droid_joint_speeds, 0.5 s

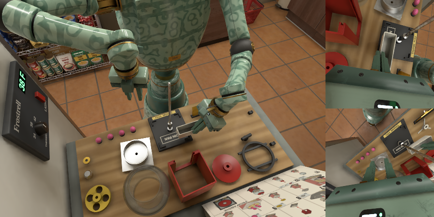R joints 127 53 -124 126 128 -87 115, 366 -234 251, 0 1 -100, 42 91 1, 26. L joints 48 5 -45 76 88 -100 166, 491 -50 101, -1 -53 -85, -100 1 0, 2. Torso joints 431. Base. Camera 788 -261 792, -53 15 -84, 34 94 -4

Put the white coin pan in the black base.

[0.00, 0.00, 0.00, 0.00, 0.00, 0.00, 0.00, 0.76, 0.07, -0.26, -0.09, -0.23, -0.15, 0.12, 0.03, 1.00, 0.000, 0.000, 0.000, 0.000]
